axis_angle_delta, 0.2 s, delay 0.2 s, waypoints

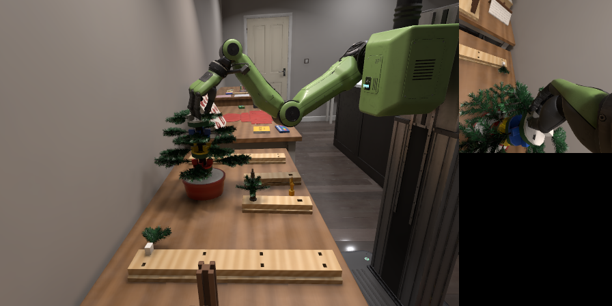R 657 -68 1022, 16 -23 -96, 79 61 -1, 11, tips 15 34 125, 23 60 125, 6 60 125, -10 43 56. Base. Camera 609 776 1170, -4 -95 -32, -100 6 -5

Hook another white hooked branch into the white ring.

position: 0.0 0.0 0.0; rotation: 0.83 0.18 0.52 0.1; gripper: 1.6; thumb: 0.0 -0.3 0.0; index: 0.1 0.4 0.0; middle: 0.0 0.4 0.0; ring: 0.0 0.0 0.0
base: 0.0 0.0 0.0
